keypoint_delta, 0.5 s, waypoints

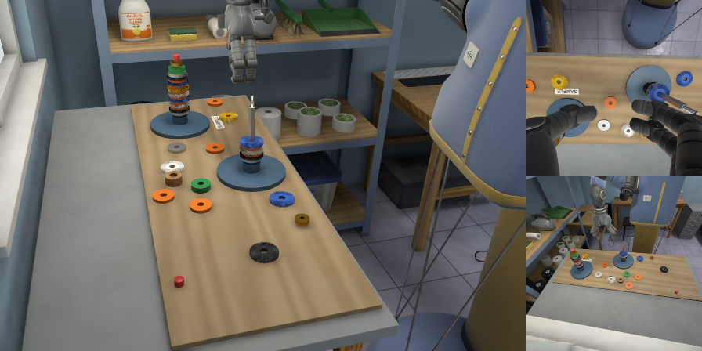R -49 453 1240, 0 100 -1, 23 -1 -97, 50, tips 0 -37 161, 15 35 162, -15 35 162. Base. Camera 668, 1 51 86, 100 -2 0

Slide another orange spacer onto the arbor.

R450584677505499507493500496t500500500i500501500m500501500 B500500500
